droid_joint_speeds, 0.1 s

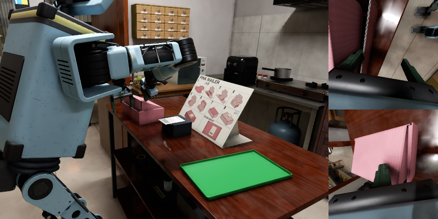R joints 118 17 -115 95 81 -31 95, 527 59 139, 27 55 -79, -8 -81 -58, 0. L joints 103 40 -101 116 72 -76 -23, 429 149 76, 10 -2 -99, -97 21 -11, 100. Torso joints 456. Base. Camera -310 -872 481, 69 65 -31, 69 -72 2

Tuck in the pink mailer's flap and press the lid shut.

[-0.08, 0.00, -0.04, 0.02, -0.18, 0.04, 0.12, 1.00, 0.16, 0.30, 0.10, 0.40, 0.15, -0.16, 0.04, 0.09, 0.000, 0.000, 0.000, 0.00]
